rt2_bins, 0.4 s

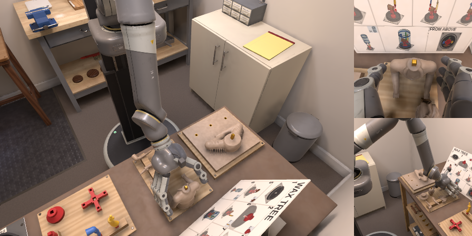R 703 -30 63, 63 10 -77, 16 -99 0, 136, tips 0 -81 176, 30 78 178, 0 78 178, -30 78 178. Camera 950 -168 774, -58 28 -76, 44 90 -1

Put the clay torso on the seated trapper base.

0 129 128 115 128 128 128 27 128 128 128 128 128 128 128 128 128 128 128 128
